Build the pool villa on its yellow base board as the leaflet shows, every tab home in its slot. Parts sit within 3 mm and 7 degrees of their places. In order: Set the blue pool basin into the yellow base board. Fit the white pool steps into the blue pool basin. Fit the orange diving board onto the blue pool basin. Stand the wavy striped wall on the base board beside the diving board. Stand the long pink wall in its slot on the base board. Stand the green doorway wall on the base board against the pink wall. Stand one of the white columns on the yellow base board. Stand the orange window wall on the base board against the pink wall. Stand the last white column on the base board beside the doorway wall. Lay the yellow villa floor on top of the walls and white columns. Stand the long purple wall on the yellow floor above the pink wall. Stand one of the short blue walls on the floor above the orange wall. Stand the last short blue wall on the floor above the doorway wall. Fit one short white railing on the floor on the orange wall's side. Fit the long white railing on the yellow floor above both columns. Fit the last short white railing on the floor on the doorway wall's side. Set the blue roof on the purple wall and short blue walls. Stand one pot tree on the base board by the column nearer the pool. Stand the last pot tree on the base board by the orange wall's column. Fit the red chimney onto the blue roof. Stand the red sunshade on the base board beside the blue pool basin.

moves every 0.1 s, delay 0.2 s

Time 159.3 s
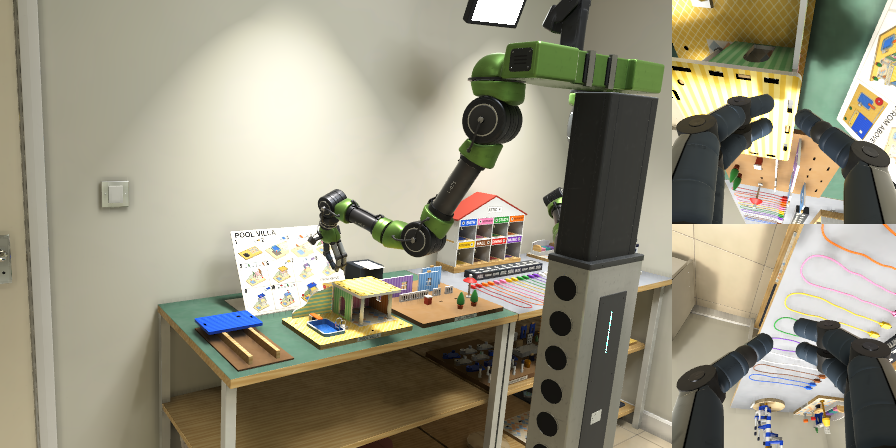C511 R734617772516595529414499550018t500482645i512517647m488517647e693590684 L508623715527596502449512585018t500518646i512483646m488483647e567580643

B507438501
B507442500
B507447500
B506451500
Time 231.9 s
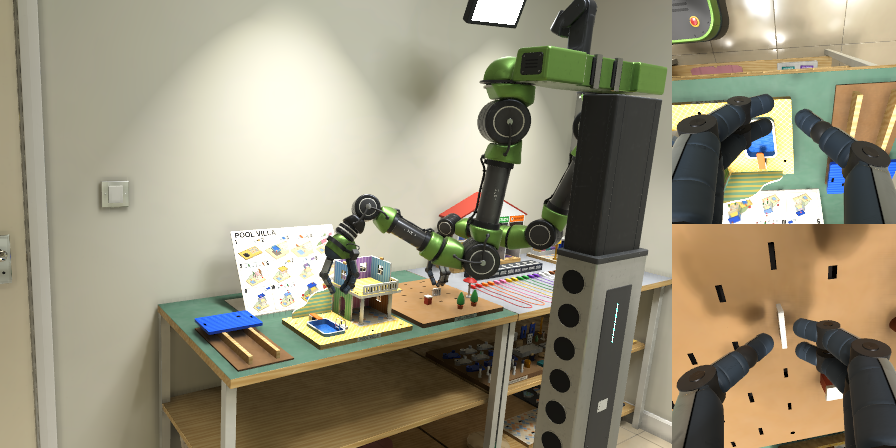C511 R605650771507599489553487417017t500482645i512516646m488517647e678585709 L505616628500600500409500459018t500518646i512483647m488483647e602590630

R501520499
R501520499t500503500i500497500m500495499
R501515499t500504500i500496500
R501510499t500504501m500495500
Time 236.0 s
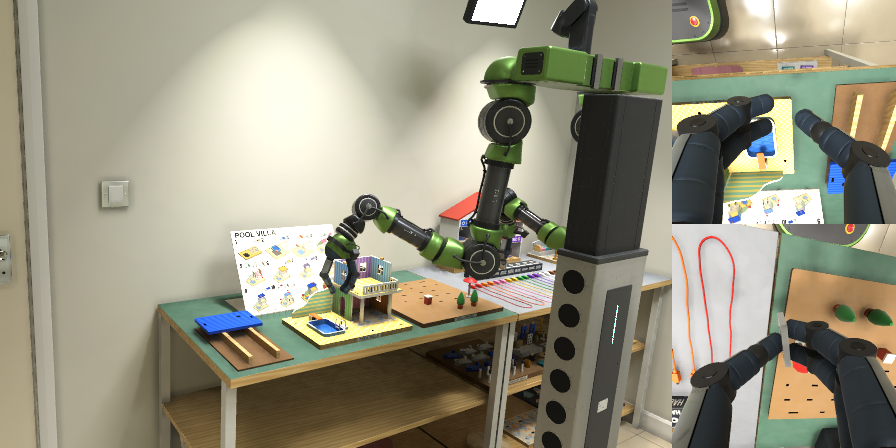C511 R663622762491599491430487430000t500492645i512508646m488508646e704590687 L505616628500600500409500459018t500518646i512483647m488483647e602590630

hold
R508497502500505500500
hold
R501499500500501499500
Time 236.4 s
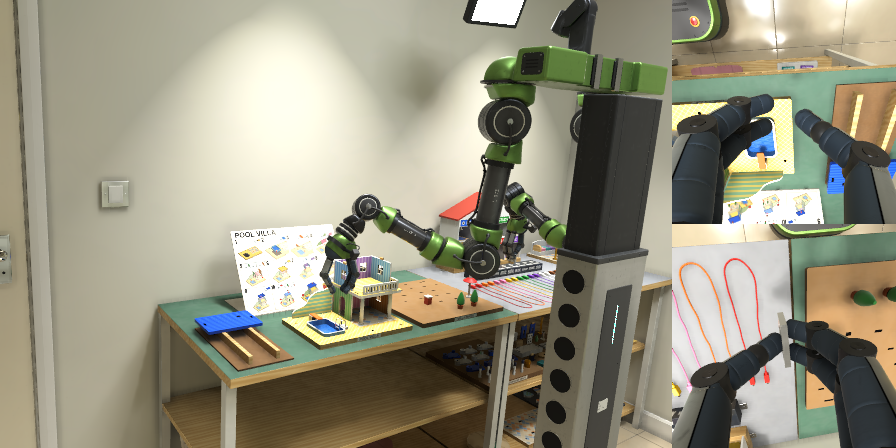C511 R672618765489599493418487445000t500492645i512508646m488508646e702590688 L505616628500600500409500459018t500518646i512483647m488483647e602590630

hold
hold
hold
hold
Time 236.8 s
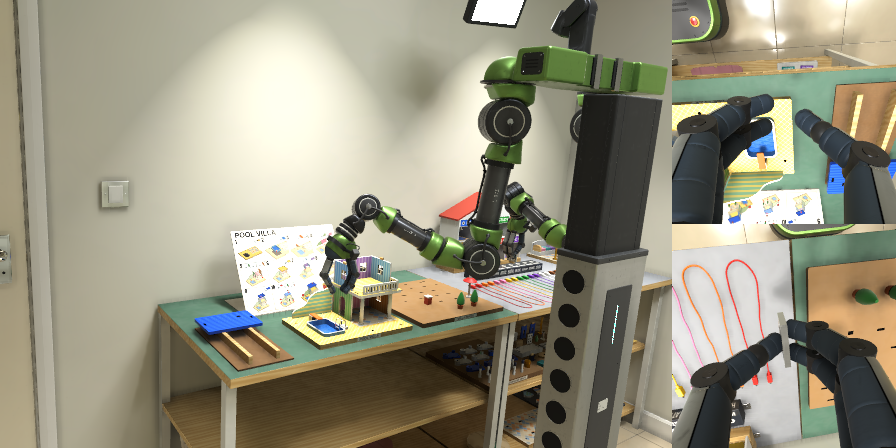C511 R672618765490599493417488446000t500492645i512508646m488508646e702590689 L505616628500600500409500459018t500518646i512483647m488483647e602590630

hold
R501500499
Rm500486494
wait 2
B500501500
B500505500
B500512500
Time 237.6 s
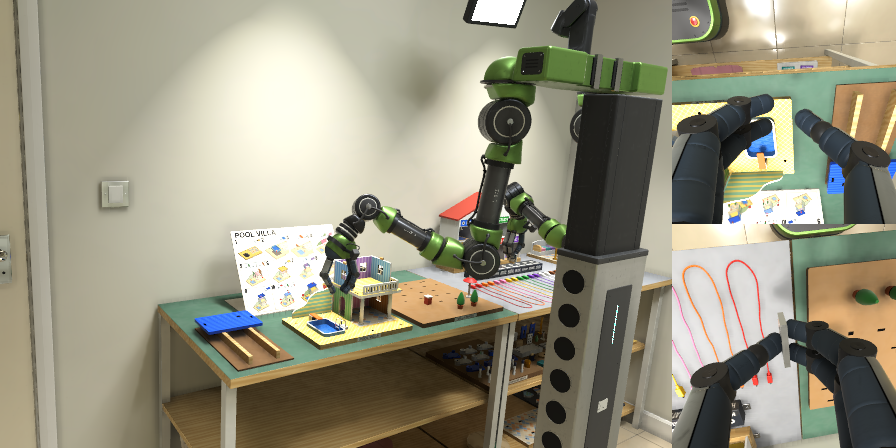C511 R672618765490599493417488446000t500492645i512508646m488508646e702590689 L505616628500600500409500459018t500518646i512483647m488483647e602590630

B500519500
B500525500
B500531500
B500537500
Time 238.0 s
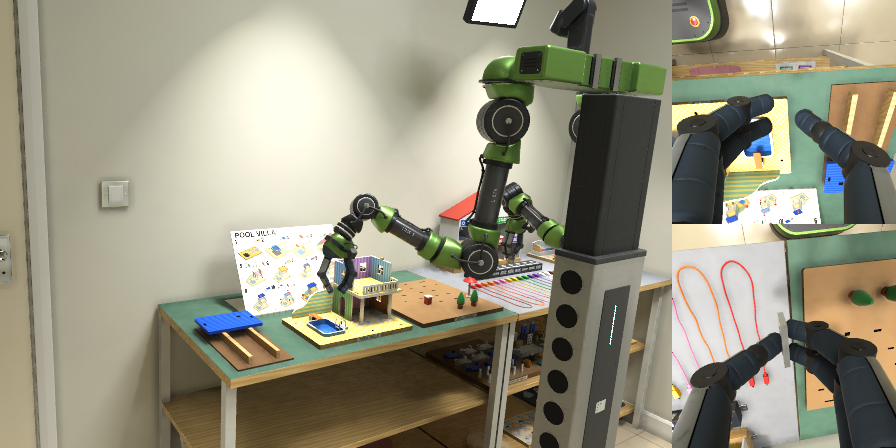C511 R670618763490599493417487446000t500492645i512508646m488508646e699590686 L503615626500600500409500459018t500518646i512483647m488483647e599590628

B501542499
B501546499
B501551500
B500556500
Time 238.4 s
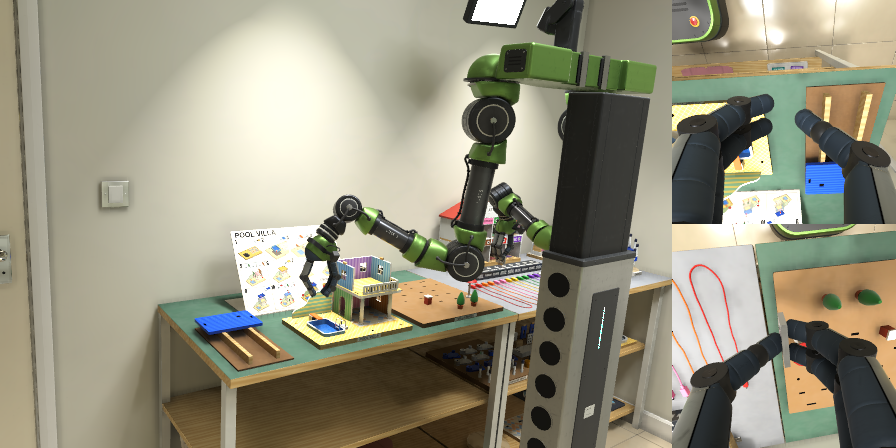C511 R657618755490599493417488446000t500492645i512508646m488508646e687590678 L490615618500600500409500459018t500518646i512483647m488483647e586590620

B500560500
Rt500512495m500486493 B500564499
B501567499
B501569499
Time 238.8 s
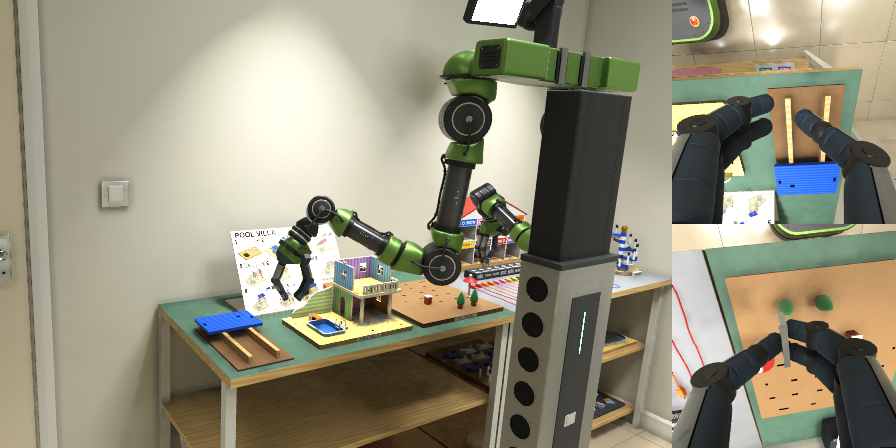C511 R638618743490599493417488446000t500492645i512508646m488508646e668590666 L471615606500600500409500460018t500518646i512483647m488483647e568590607

B501570500
R500500500 B501572500
B501573500
B500573499
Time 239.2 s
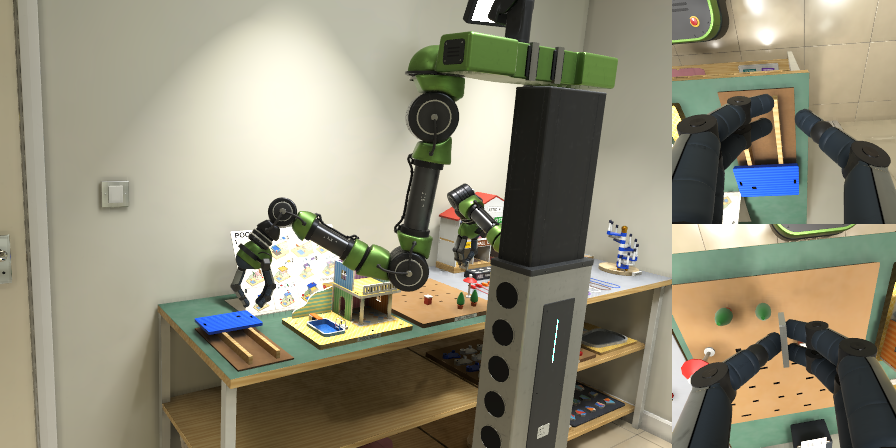C511 R615618727490599493416488446000t500492645i512508646m488507646e644590651 L447616591500600500408500460018t500518646i512483647m488483647e544590592

B500572499
B500571499
B501570500
B501568500
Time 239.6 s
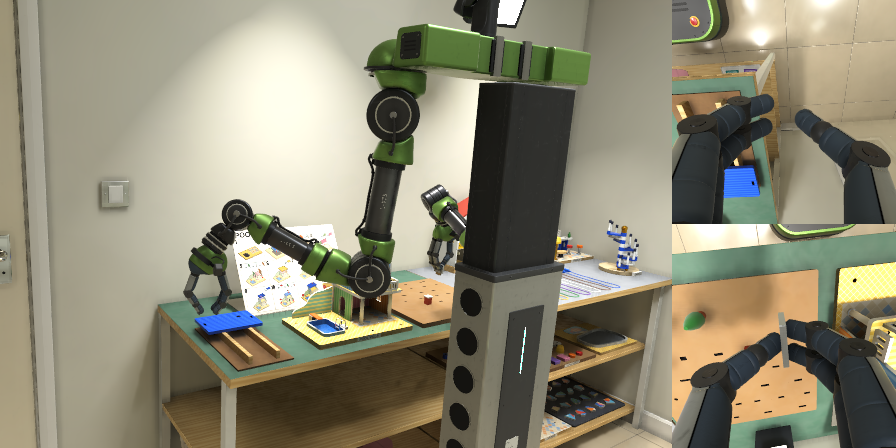C511 R590618711490599493416488447000t500492645i512508646m488507646e619590634 L422616574500600500408500460018t500518646i512483647m488483647e519590576

B501565500
B500562500
B500558499
B500554499
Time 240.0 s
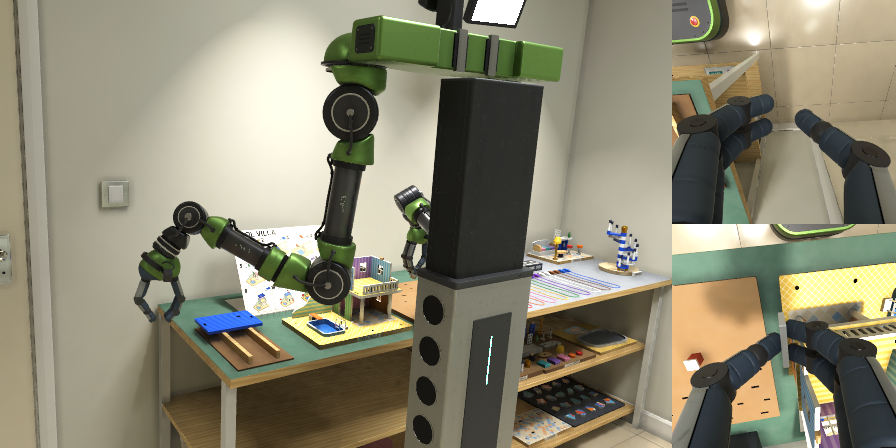C511 R566618696490599493416488447000t500492645i512508646m488507646e596590619 L398616559500600500408500460018t500518646i512483647m488483647e495590561

B501549500
B501545500
B501539500
B500534499
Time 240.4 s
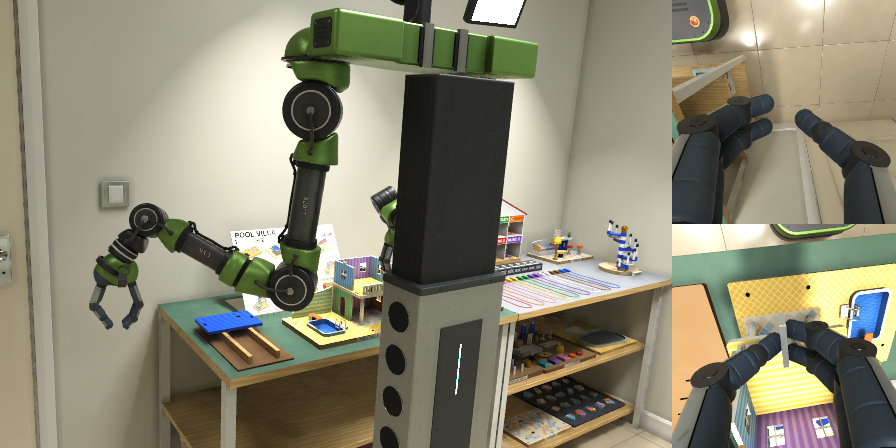C511 R547618683490599493416488447000t500492645i512508646m488507646e577590606 L379616547500600500408500460018t500518646i512483647m488483647e476590548

B500527500
B500522500
B500515500
B500509500
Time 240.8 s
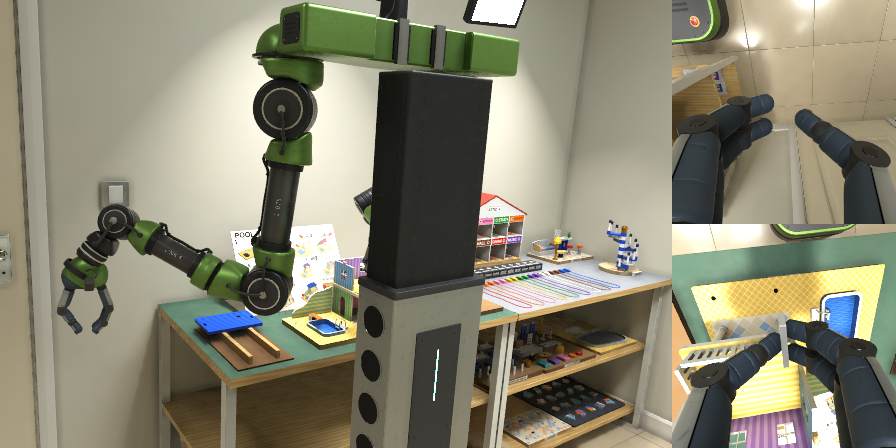C511 R535618675490599493416488447000t500492645i512508646m488507646e565590599 L367616539500600500408500460018t500518646i512483647m488483647e464590541

hold
hold
hold
hold
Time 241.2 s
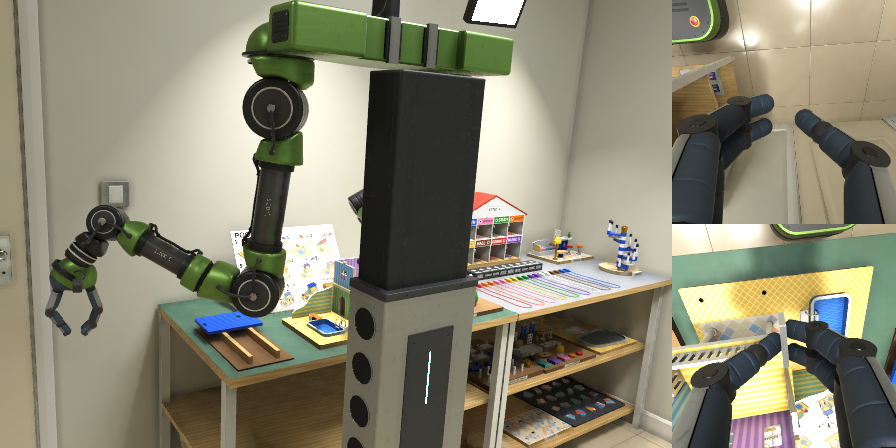C511 R531618673490599493416488447000t500492645i512508646m488507646e561590596 L363616537500600500408500460018t500518646i512483647m488483647e460590538

hold
R495491504502499500500
R490484510503498501500
R482485520
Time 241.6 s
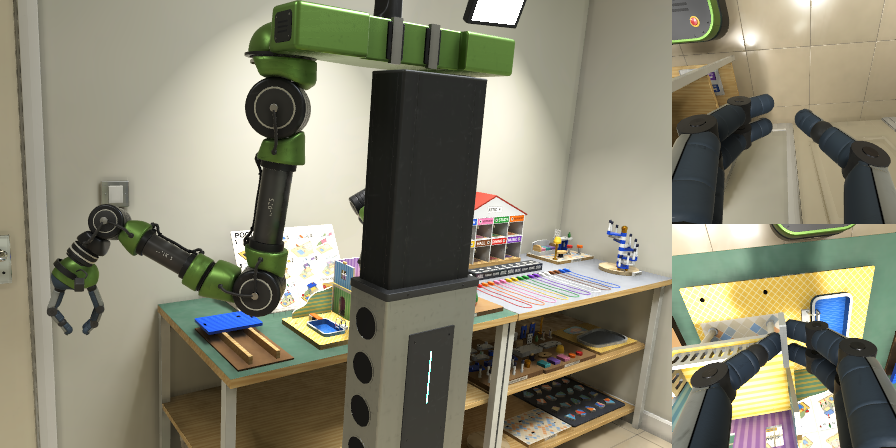C511 R532618673490599493416488447000t500492645i512508646m488507646e561590596 L364615537500600500408500460018t500518646i512483647m488483647e460590538

R476494527501499501500
R476511527499500500500
R479525524498501500500
R486535515498502500500
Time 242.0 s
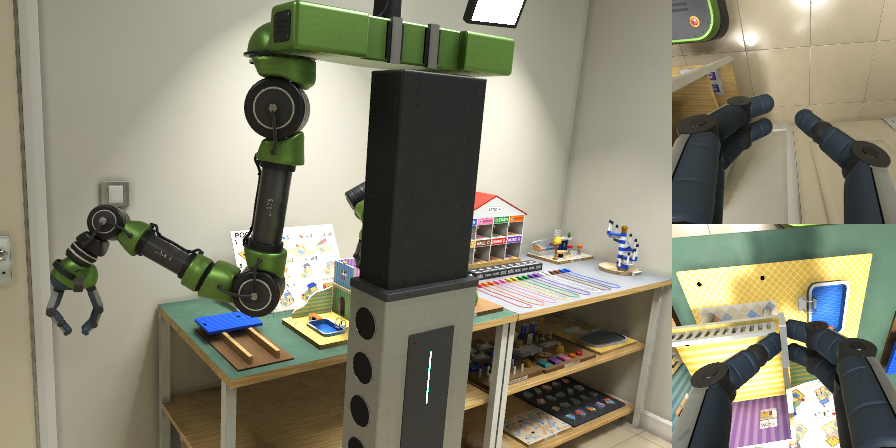C511 R527614678490599495417489445000t500492645i512508646m488507646e558590602 L364616537500600500408500460018t500518646i512483647m488483647e460590538

R493537509
R498529503
hold
hold
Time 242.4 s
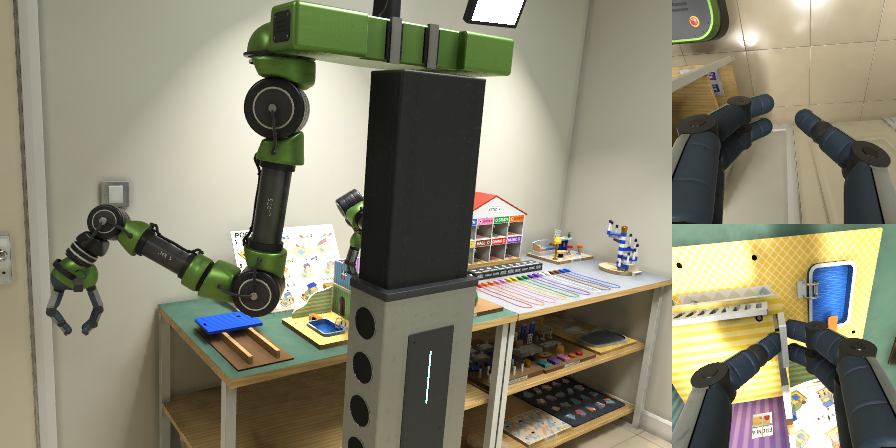C511 R522623684490599493416488447000t500492645i512508646m488507646e555590607 L363616537500600500408500460018t500518646i512483647m488483647e460590538

hold
hold
hold
hold
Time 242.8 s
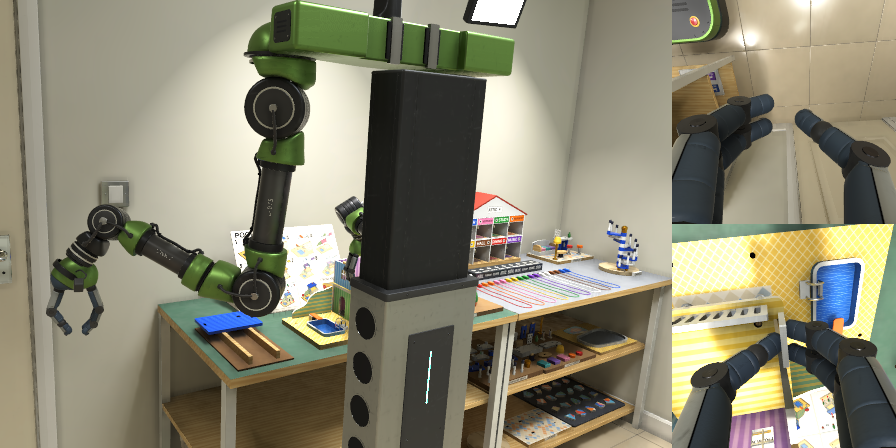C511 R522627685490599493416487447000t500492645i512508646m488507646e555590607 L364616537500600500408500460018t500518646i512483647m488483647e460590538

R501500500501499499500t500513494i500490495
R501501501501498498500
R501502502502498497500
R501503502502498497500
hold
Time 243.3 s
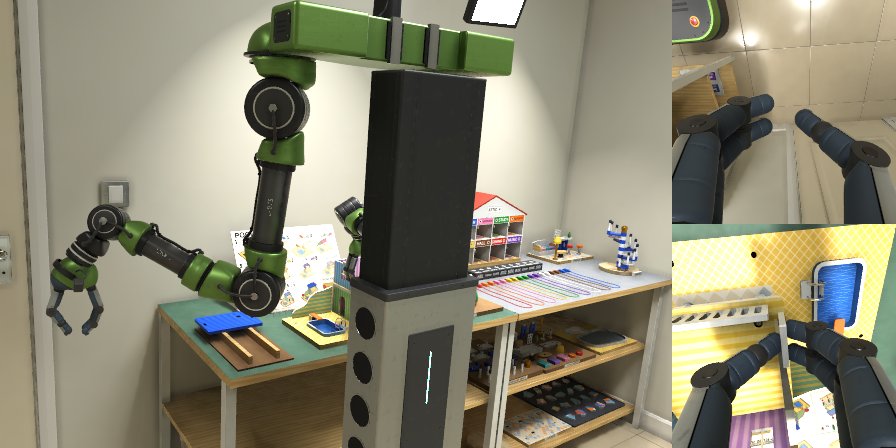C511 R522628685491599493417489446000t500492645i512508646m488507646e555590606 L364616537500600500408500460018t500518646i512483647m488483647e460590538

hold
R501503500
R501504499
R500506499
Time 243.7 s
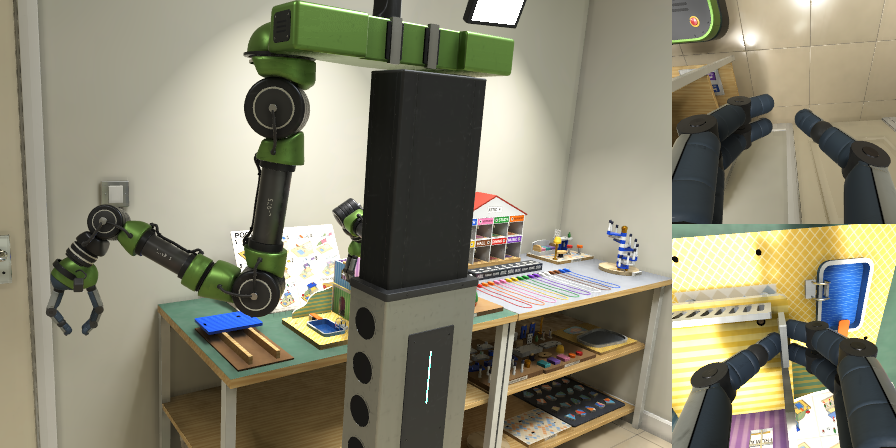C511 R522628686493600495417491445000t500492645i512508646m488507646e555590606 L364616537500600500408500460018t500518646i512483647m488483647e460590538

R500507499
R500508499
R500508499
R500507499
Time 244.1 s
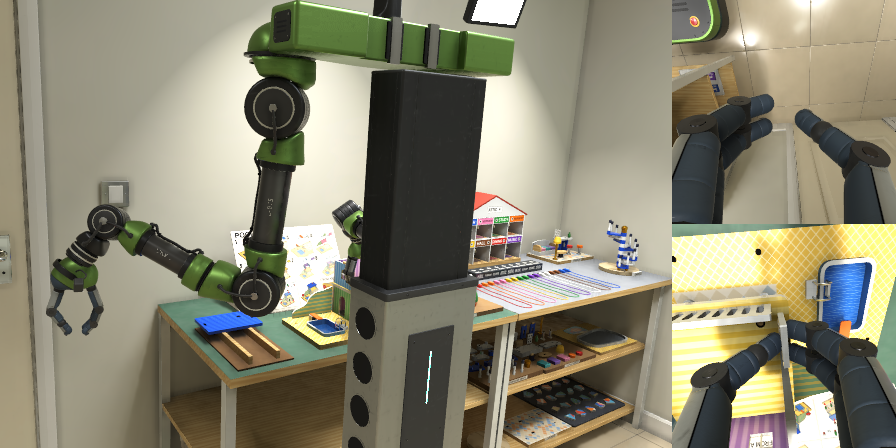C511 R522630686493600495417492445000t500492645i512508646m488507646e555590606 L364616537500600500408500460018t500518646i512483647m488483647e460590538

hold
hold
hold
R501501499
R502500499t500510496i500493498m500491496
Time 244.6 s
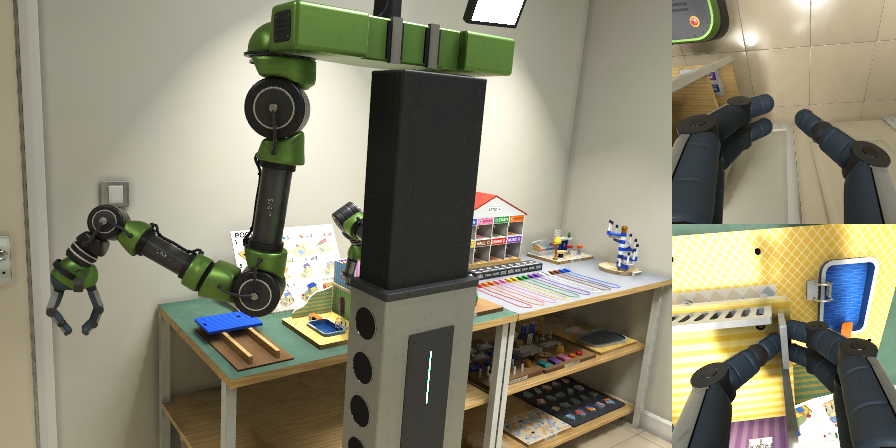C511 R522631686493600495417492445000t500492645i512508645m488507645e555590606 L364616537500600500408500460018t500518646i512483647m488483647e460590538

R502499499t500503499i500497499m500497499
Rt500499500i500501500m500501500
Rt500498500i500502500m500502500
Rt500497500i500503500m500503500
Rt500496500i500504500m500504500
Rt500493500i500506500m500506500
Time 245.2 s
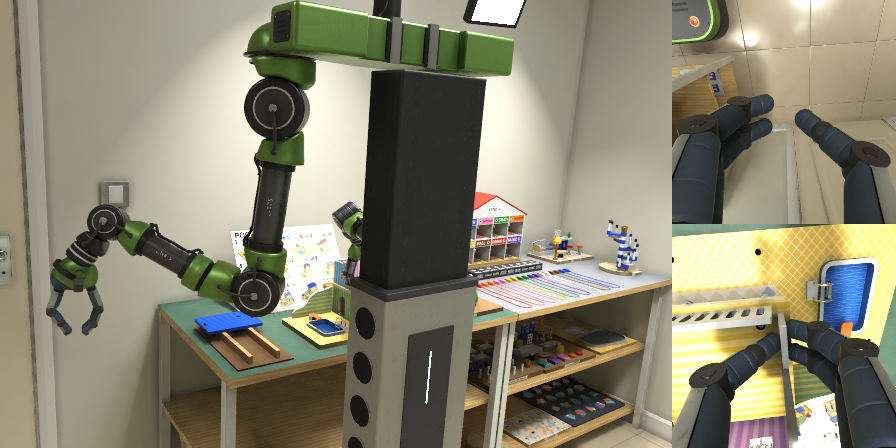C511 R522631685493600495417492445002t500490645i512509646m488509646e555590606 L364616537500600500408500460018t500518646i512483647m488483647e460590538

Rm500506500
hold
Ri500502501m500503501
R501498500
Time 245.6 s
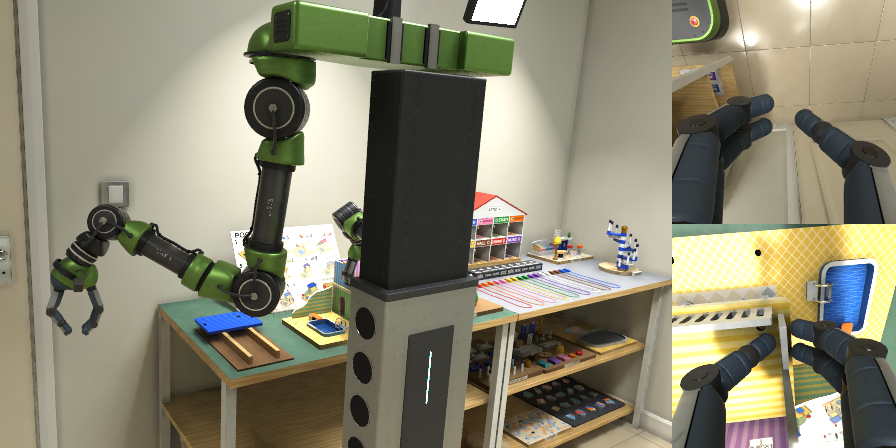C511 R522631685493600495417491445014t500483645i512515646m488514646e555590606 L364616537500600500408500460018t500518646i512483647m488483647e460590538

R501487500
R501473500
R500456500500498500500
R498444499500495500500
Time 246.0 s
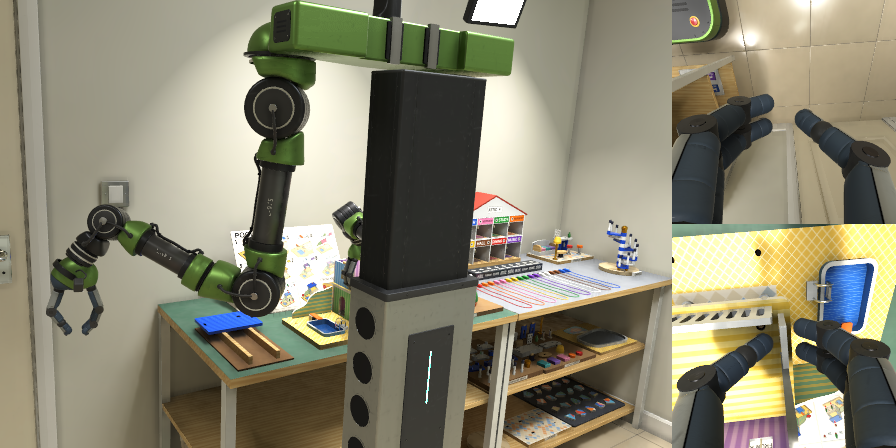C511 R522630685493600495417491445018t500482645i512517647m488517647e555590606 L364616537500600500408500460018t500518646i512483647m488483647e460590538

R492442497501490500500
R483447494502484500500
R470464491502481499500
R457481489500479499500
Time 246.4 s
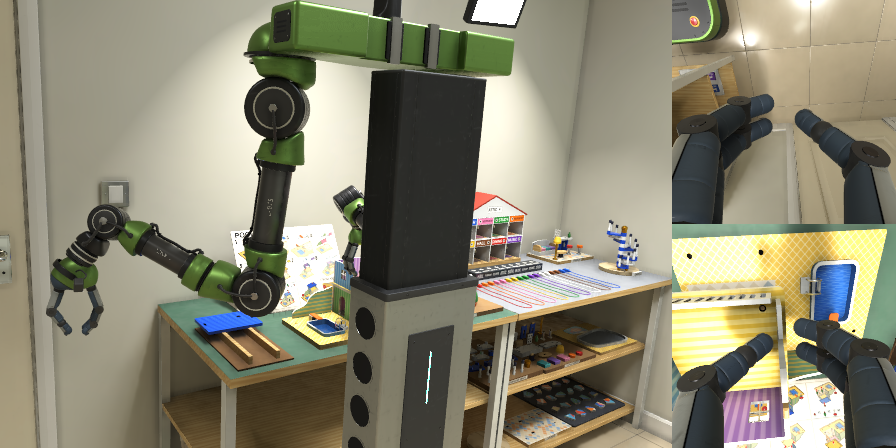C511 R521616686493600495419492441018t500482645i512517647m488517647e553589609 L364616537500600500408500460018t500518646i512483647m488483647e460590538

R448500487500477499500
R443514485500476499500
R442523485501475500500
R441527484501475500500
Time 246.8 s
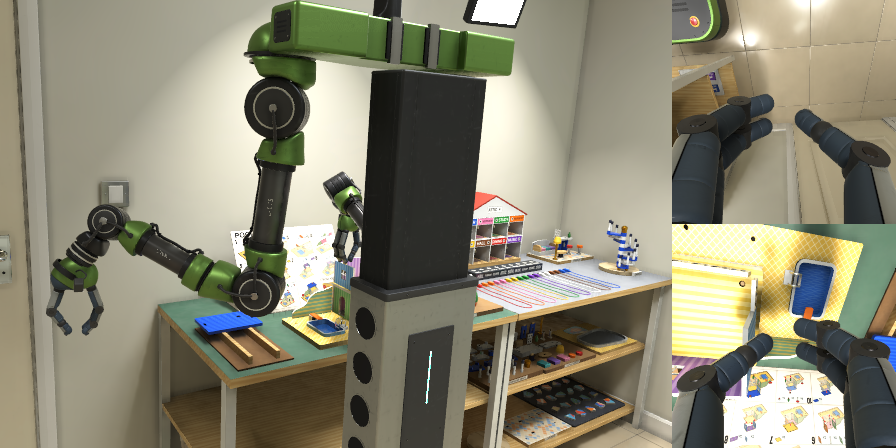C511 R510608683496600495433493426018t500482645i512517647m488517647e549588612 L364616537500600500408500460018t500518646i512483647m488483647e460590538

R442529484501474500500
R442529484501474500500
R442529485501474501500
R441529484501474501500
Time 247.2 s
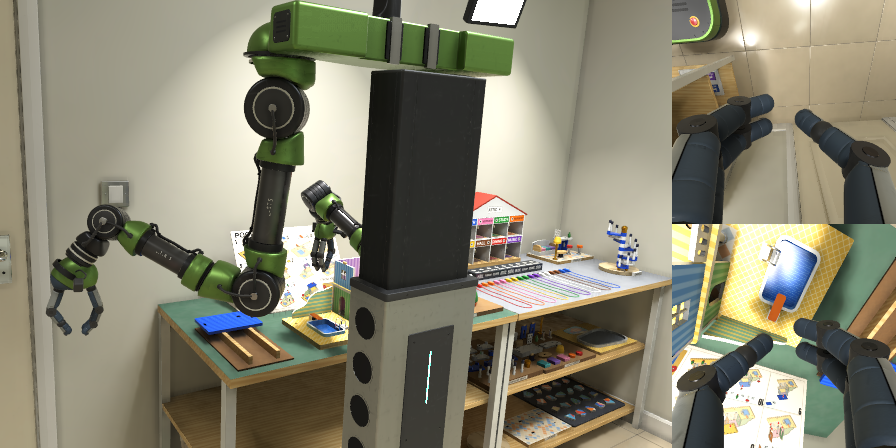C511 R492615680498600495455495411018t500482645i512517647m488517647e545588612 L364616537500600500408500460018t500518646i512483647m488483647e460590538

R441529484501474501500
R441529484501474501500t500496500i500504500m500504500
R442529484501474501500t500488500i500513500m500512500
R442529485501475501500t500480500i500521500m500520500
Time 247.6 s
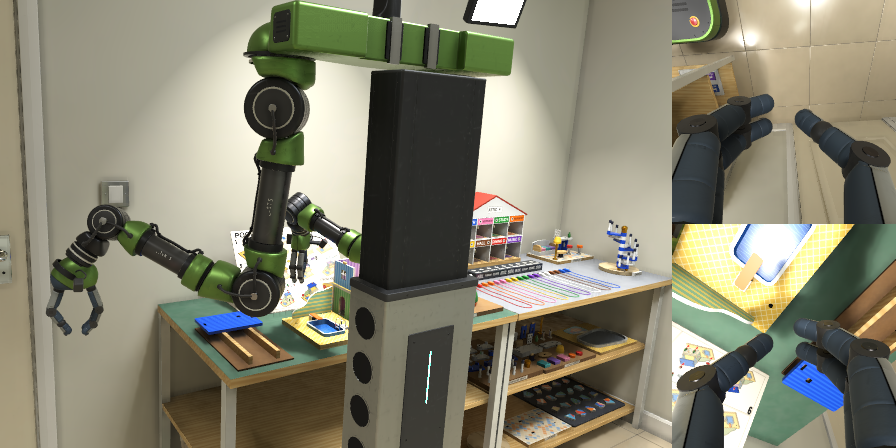C511 R474624676500600496481496402018t500482645i512517647m488517647e539587613 L364616537500600500408500460018t500518646i512483647m488483647e460590538

R442529485502475501500t500475500i500526500m500525500
R442529485501475501500t500473500i500527500m500527500
R442529485501474502500t500473499i500528499m500528499
R442529485501474502500t500474500i500523500m500528499
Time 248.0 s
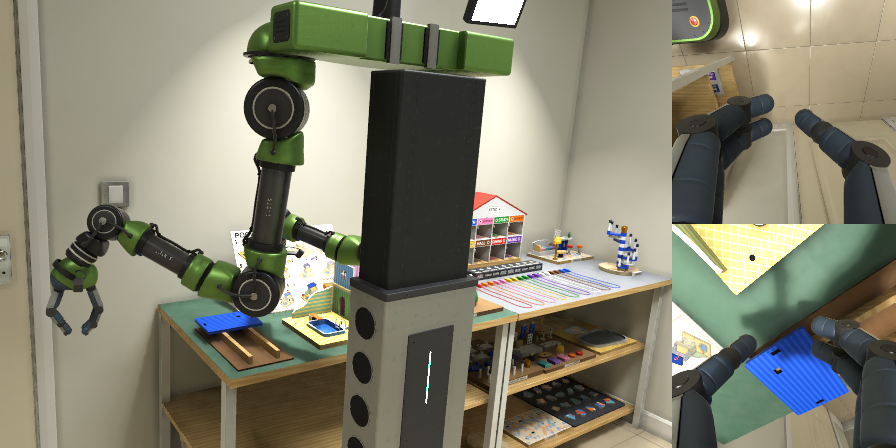C511 R456633672501600497508497400055t500463646i512535647m488535647e531584614 L364616537500600500408500460018t500518646i512483647m488483647e460590538

R443529485501474502500t500482500i500518500m500522499
R444528485501475502500t500487499i500514499
R452527488501478502500
R462525490501483502500t500497500
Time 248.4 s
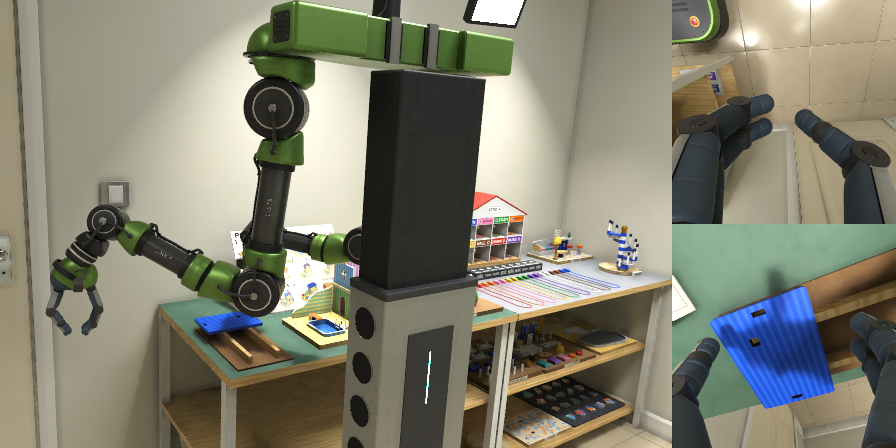C511 R437642668501600498534498406120t500431646i512566647m488569647e521580616 L363616537500600500408500460018t500518646i512483647m488483647e460590538

R477519494501489501500
hold
hold
hold
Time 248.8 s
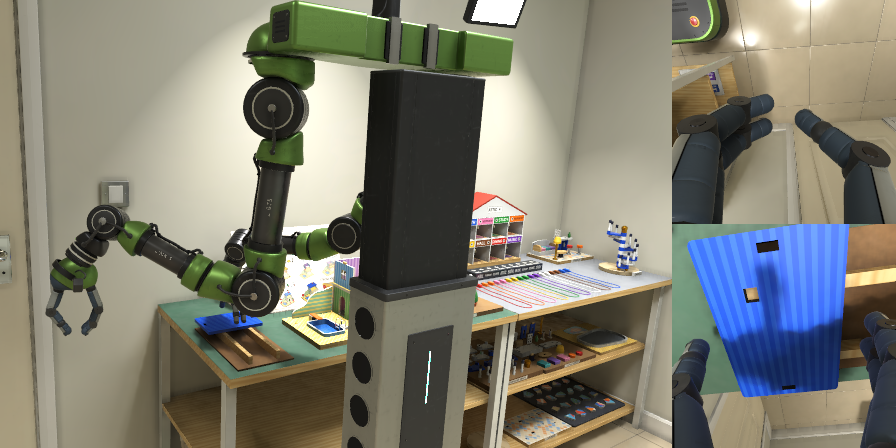C511 R424650666501600499552499415126t500425645i512574646m488574646e510574619 L363616537500600500408500460018t500518646i512483647m488483647e461590538

R501499500
hold
hold
hold
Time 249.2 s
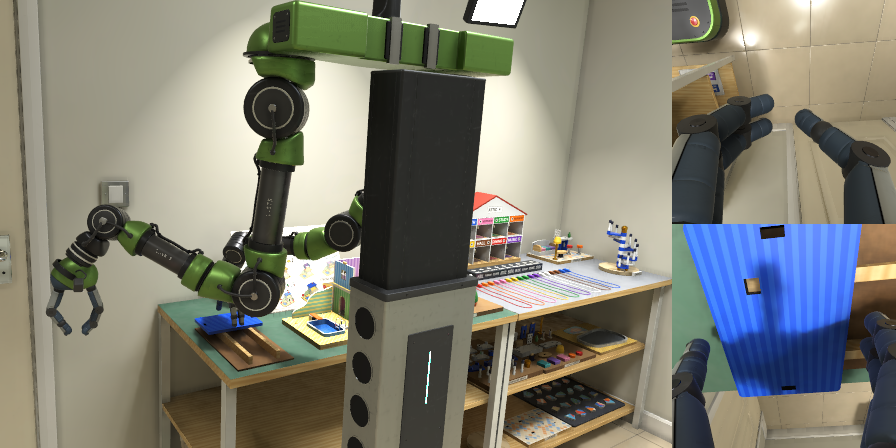C511 R423652665500600500554500416126t500425646i512574646m488574646e509573619 L364616537500600500408500460018t500518646i512483647m488483647e461590538

hold
hold
R502498500
hold
hold
R501499500
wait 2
R502505500
R502511501500500501500
R502515501
